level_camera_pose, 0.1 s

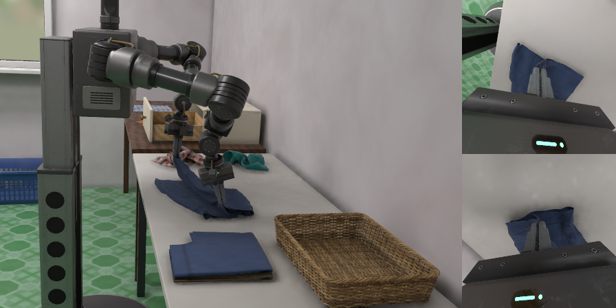R 4 595 1722, 24 96 11, -94 26 -20, 3. L -194 543 2128, -7 99 -12, 88 12 46, 2. Base. Camera 666, 1 24 97, 100 -6 0
R501649680524596511406526480003 L452636782493599488588512546002 B500500500

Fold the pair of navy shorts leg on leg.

R499650680527596511406528480004 L448640781492599489590512543002
